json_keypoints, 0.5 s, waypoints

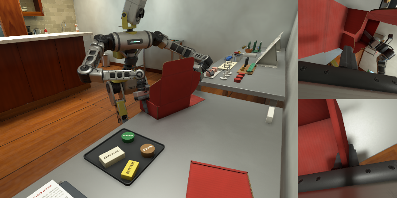R 487 -137 820, 36 3 -93, 7 -100 0, 9. L 453 205 903, 8 -80 -60, 8 -59 80, 0. Base. Camera 1248 -604 1301, -77 48 -42, 53 85 -1
{"right": {"points": [443.5, -139.9, 932.0, 486.1, -122.1, 820.3, 488.2, -151.0, 820.2]}, "left": {"points": [443.6, 300.6, 974.9, 453.7, 198.7, 911.5, 452.1, 210.5, 895.5]}, "base": [0.0, 0.0, 0.000]}

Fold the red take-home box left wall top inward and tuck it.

{"right": {"points": [443.1, -139.1, 929.9, 487.1, -125.6, 818.6, 488.4, -145.6, 818.5]}, "left": {"points": [446.6, 403.0, 916.5, 455.4, 299.4, 855.7, 454.4, 310.9, 839.3]}, "base": [0.0, 0.0, -0.001]}
